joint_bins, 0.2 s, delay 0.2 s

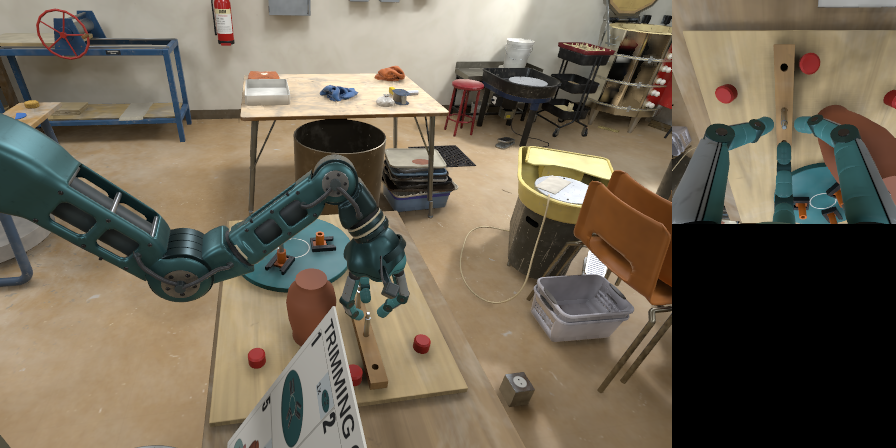R joints 26 34 92 -21 -91 -153, 522 -259 103, 0 0 -100, -50 87 0, 30, tips 0 -23 152, 20 12 153, -20 11 152. Torso joints 718. Base. Camera 147 -601 608, 54 63 -56, 77 -63 3

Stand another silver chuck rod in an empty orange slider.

128 127 128 127 129 130 37 128 132 128 124 125 128 131 127 128 128 128 128 128
